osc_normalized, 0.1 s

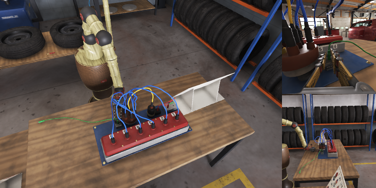R 720 -59 59, 90 -43 -7, -43 -90 -2, 19. Base. Camera 1349 -217 1059, -58 32 -75, 47 88 1

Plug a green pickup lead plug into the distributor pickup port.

[-0.069, 0.030, 0.012, 0.000, 0.000, 0.000, 0.72, 0.000, 0.000, 0.000]
